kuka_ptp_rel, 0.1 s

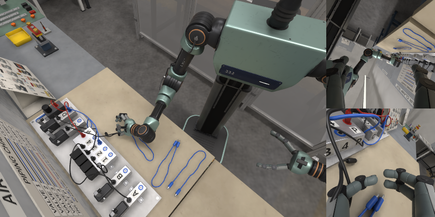R joints 1 14 88 133 98 -35, 387 -526 892, -15 -86 -49, -80 -18 57, 10, tips 0 -14 129, 12 13 130, -12 13 131. L joints -14 50 115 -62 86 27, 302 188 1057, -23 -91 -35, 93 -10 -36, 126, tips 0 75 145, 12 -74 147, -12 -74 147. Torso joints 803. Base. Camera 693 -143 1780, -48 -18 -86, -39 92 2

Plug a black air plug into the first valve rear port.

R: PTP_REL {A1 -0.25, A2 0.13, A3 -0.20, A4 -0.30, A5 -0.18, A6 4.10}
R: GRIP(9.9)
L: PTP_REL {A1 0.05, A2 -0.07, A3 -0.03, A4 -0.05, A5 0.06, A6 0.04}
